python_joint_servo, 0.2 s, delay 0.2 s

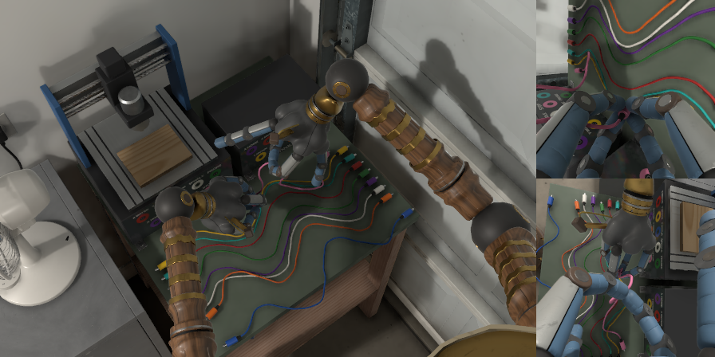R joints 47 50 -54 94 69 -95 67, 773 -233 1095, 20 50 -84, 80 -58 -16, 0, tips 0 -9 164, 126 0 173, 0 7 164, -118 0 176. L joints -11 45 -18 48 52 -74 -13, 805 -195 898, 1 -67 -74, -84 39 -37, 9, tips 0 14 177, 15 1 177, -1 -15 177, -14 0 177. Torso joints 448. Base. Camera 156 168 2301, 42 -27 -87, -58 -82 -3
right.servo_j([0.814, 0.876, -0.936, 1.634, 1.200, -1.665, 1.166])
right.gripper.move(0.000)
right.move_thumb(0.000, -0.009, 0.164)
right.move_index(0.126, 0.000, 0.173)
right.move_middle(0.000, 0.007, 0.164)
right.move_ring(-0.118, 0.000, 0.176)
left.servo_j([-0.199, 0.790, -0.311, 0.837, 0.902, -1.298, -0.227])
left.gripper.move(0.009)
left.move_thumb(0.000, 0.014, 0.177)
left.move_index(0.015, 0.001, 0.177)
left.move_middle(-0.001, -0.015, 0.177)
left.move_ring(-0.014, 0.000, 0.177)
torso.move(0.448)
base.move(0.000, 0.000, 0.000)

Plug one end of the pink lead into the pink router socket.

right.servo_j([0.796, 0.902, -0.920, 1.521, 1.195, -1.636, 1.084])
right.gripper.move(0.033)
right.move_thumb(0.000, -0.026, 0.163)
right.move_index(0.145, 0.000, 0.159)
right.move_middle(0.000, 0.026, 0.163)
right.move_ring(-0.145, 0.000, 0.158)
left.servo_j([-0.194, 0.802, -0.452, 0.941, 0.705, -1.330, -0.280])
left.gripper.move(0.000)
left.move_thumb(0.000, 0.001, 0.169)
left.move_index(-0.003, 0.000, 0.166)
left.move_middle(0.000, 0.004, 0.166)
left.move_ring(0.004, 0.001, 0.165)
